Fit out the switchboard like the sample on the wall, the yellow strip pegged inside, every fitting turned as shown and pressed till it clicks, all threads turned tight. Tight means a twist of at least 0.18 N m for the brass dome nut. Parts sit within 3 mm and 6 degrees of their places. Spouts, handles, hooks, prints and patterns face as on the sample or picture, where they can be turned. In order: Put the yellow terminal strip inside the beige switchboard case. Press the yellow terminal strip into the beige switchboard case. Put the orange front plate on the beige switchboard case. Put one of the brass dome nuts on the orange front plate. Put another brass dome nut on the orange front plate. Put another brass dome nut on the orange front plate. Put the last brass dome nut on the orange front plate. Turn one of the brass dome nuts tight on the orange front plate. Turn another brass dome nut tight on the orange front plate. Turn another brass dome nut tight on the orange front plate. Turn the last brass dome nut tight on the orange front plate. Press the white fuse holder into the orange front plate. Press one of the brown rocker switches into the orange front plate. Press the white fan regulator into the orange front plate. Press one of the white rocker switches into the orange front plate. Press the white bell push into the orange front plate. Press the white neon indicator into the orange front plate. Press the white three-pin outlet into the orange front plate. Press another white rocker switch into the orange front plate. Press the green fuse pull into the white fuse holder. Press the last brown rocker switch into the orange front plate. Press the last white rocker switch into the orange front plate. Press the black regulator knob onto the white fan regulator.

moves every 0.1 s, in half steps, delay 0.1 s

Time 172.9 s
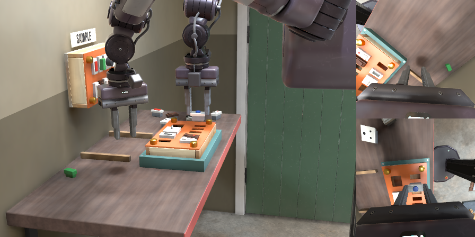C516 R512584549501600501597499474039e535488613 L463585509499600503410501457029e496485447

L399530476516448515500
L411542477512454514500e489540501
L426546482509462511500
L451534489507474511500
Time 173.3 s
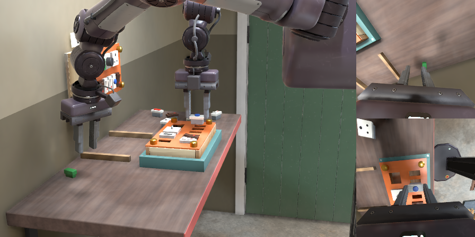C516 R511585547500600500596500474039e534488611 L440592503487598512433500426029e495493442

L473520494504484507500
L490508499
hold
L503498503
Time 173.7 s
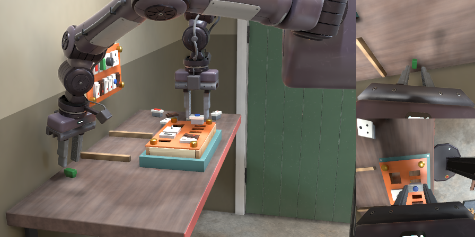C516 R511585547500600500596500474039e534488611 L432598501480597513444500417029e494498443

hold
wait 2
R503498503 L503498503
R503500505 L505498506
hold
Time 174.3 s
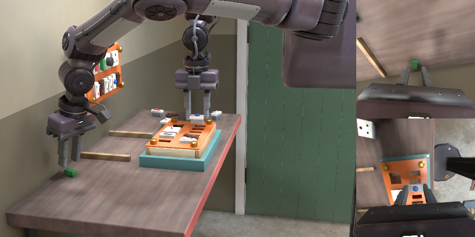C516 R511585547500600500596500474039e534488612 L432598501480597513444500417029e494498443

hold
hold
R504502501
R504508501
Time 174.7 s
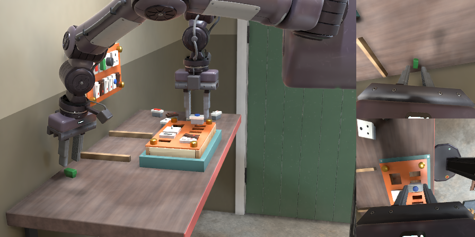C516 R511585548500600500596500474039e534488612 L432598502480597513444500417029e493498443

R504512501
R502514501
R502512501
R502510501
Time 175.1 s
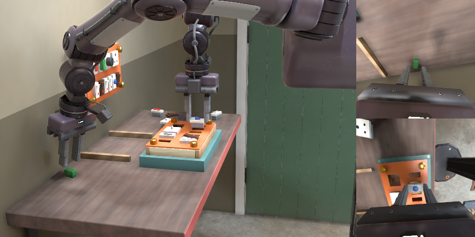C516 R511588548500600500596500474039e533490612 L432598502480597513444500417029e493498443

R502508501
R504506501
R504504501
hold
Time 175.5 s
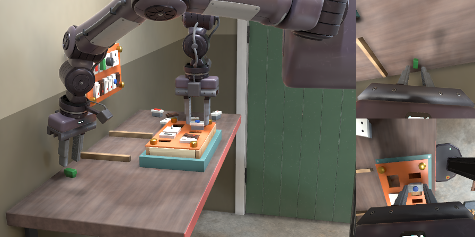C516 R511590548500600500596500474039e533491612 L432598502480597513444500417029e493498443

hold
R502504501
R502510501
R502516501
R504524501
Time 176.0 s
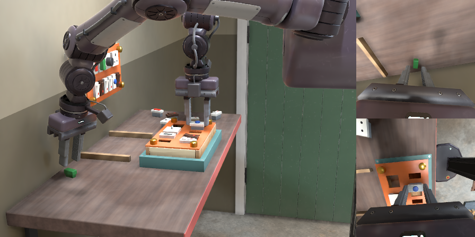C516 R511590548500600501596500474039e533491611 L432597502480597513444500417029e493498443

R504530501
R504532501
R504536501
R504536501
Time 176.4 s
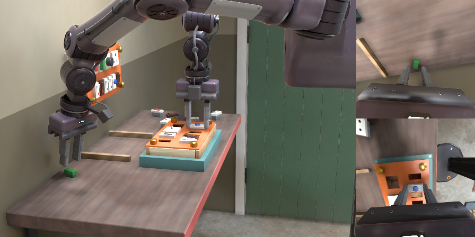C516 R511592548499600501596501474039e532493611 L433597502480597513444500417029e493498444

R504530501499502498500
hold
hold
R504516501
R504504501501500498510
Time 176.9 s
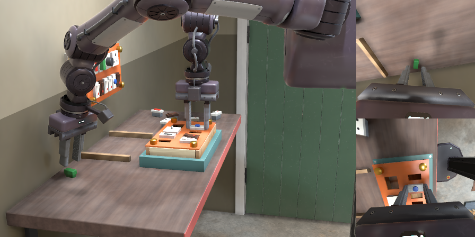C516 R511593548500600500596500474039e532493611 L432598502480597513444500417029e493498444

R504500501
hold
hold
hold
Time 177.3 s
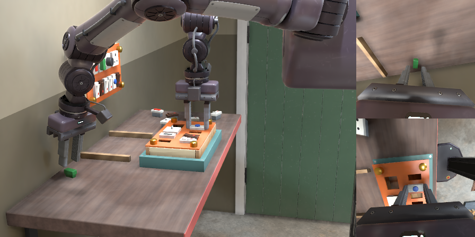C516 R511593548500600500596500474039e532493612 L432598502480597513444500417029e493498443

hold
hold
hold
R502488501e503488503
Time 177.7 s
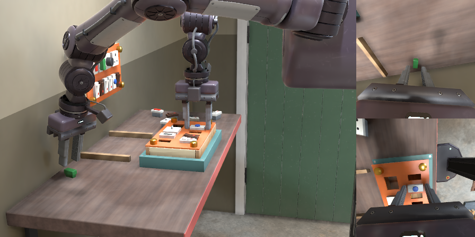C516 R511593548500600500596500474049e532493611 L432597502480597513444500417029e493498443

R501476504e507482504
R497466516500502500500e514480515
R491464531500504500505
R481476555500506500500
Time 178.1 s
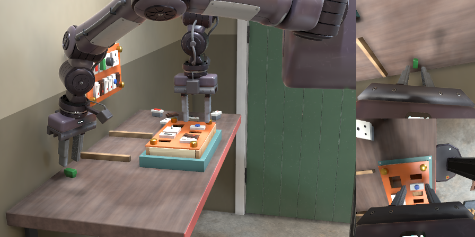C516 R510587550500600500596500473049e534490613 L432597502480597513444500417029e493498443

R473492577499506502500
R466500594500508500500
R463500604500510500500
R462498606500510500500e540498539
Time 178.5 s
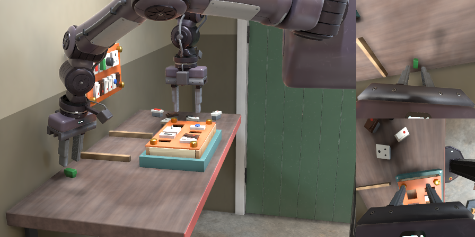C516 R503585568500600500594500467054e542489622 L432598502480597513444500417029e493498443

R462498606500508500500e533498529
R460498605500508500500e527502523
R461500603502510501500e518506516
R461500603502510501500e510506509
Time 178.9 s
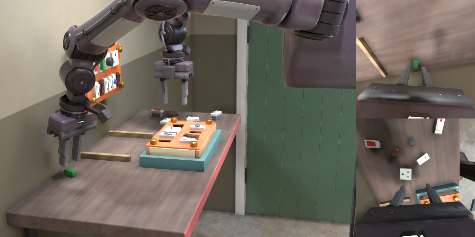C516 R494585591501600500592499461054e551489630 L432598502480597513444500417029e493498443

R460502605501510502500e505506506
R460510605499510502500
R464524600500510500500
R467536588502508501500
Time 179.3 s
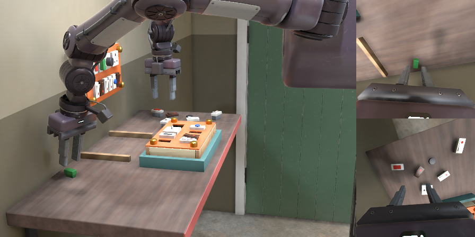C516 R485587615500600499589499454054e553491633 L432597502480597513444500417029e493498443

R472542573502506501500
R481536551502504501500e478538491
R489522528501502502500
R498508512
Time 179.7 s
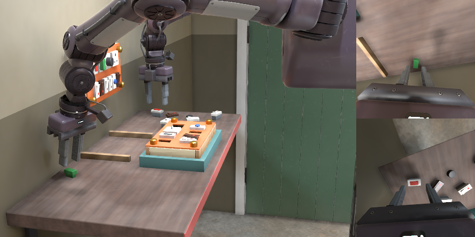C516 R479596629501600500587499450054e549497631 L432598502480597513444500417029e493498443

hold
hold
hold
hold
hold
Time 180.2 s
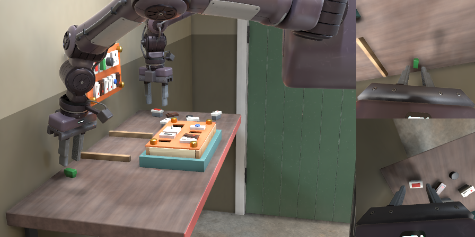C516 R479596630500600500587500450054e549498632 L432597502480597513444500417029e494498443

R503498497
R504498495
hold
hold
L502498499
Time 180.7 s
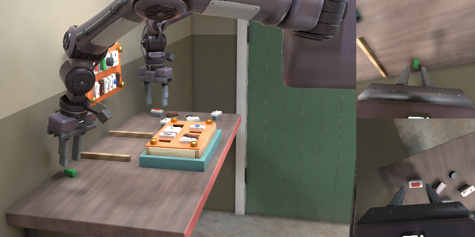C516 R479596630500600500587500450054e549498632 L432598502480597513444500417029e493498443

hold
R502502499500502500500
R502506499
R502514499
R504522499
R502522499
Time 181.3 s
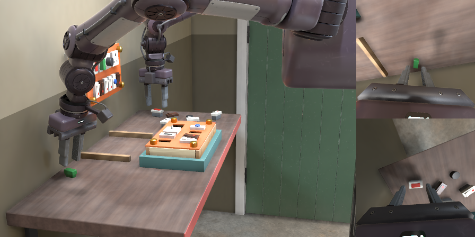C516 R479598630500600500586500449054e549499632 L432597502480597513444500417029e494498443

R502516499
R502510499
R502502499
hold
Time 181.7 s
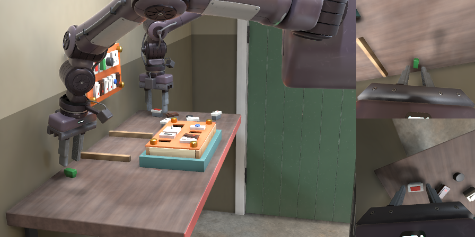C516 R479602630500600500586500449054e548502631 L432597502480597513444500417029e494498443

R502498499500500500460
R502498499500500500460
R502498499500500500460
hold
R502498499500500500460
R504498499500500500460
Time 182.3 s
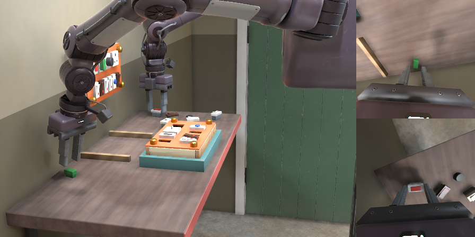C516 R479602630500600500586500449040e548502631 L432597502480597513444500417029e494498443

hold
R502498499
hold
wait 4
R504486487
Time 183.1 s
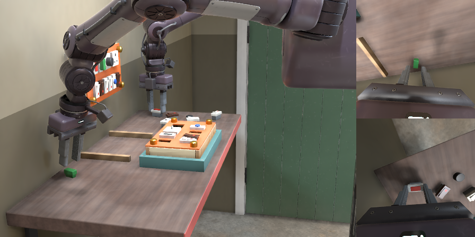C516 R479602630500600500586500449039e548502631 L432597502480597513444500417029e494498443

R505468470500498500500
R507444443500496500500
R510428417500494500500
R512424397501492498500e491460483
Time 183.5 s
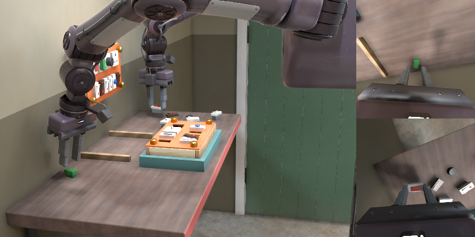C516 R480596623500600500587500450039e549498632 L432598502480597513444500417029e494498443

R512430383501492498500e481462473
R513454379500492500500e472476469
R513478379498490499500e466474461
R513490381498490499500e458480452
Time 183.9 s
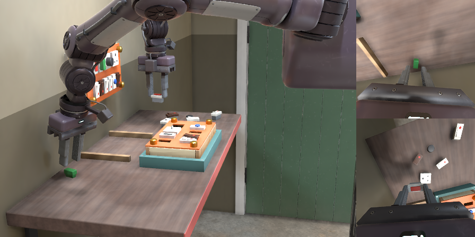C516 R482582599500600501590500456039e547491628 L432597502480597513444500417029e494498443

R514496383500492500500e455492449
R513500381500492500500e454500444
R513500379498492499500e453504440
R513500379498492499500e455502434
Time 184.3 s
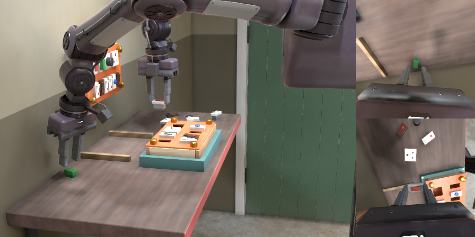C516 R484581572500600501593500462039e538487617 L432598502480597513444500417029e493498443

R513498381500490500500e459486421
R512498383500490500500e463484414
R512498384499492502500e466498417
R513504395498492501500e471512424
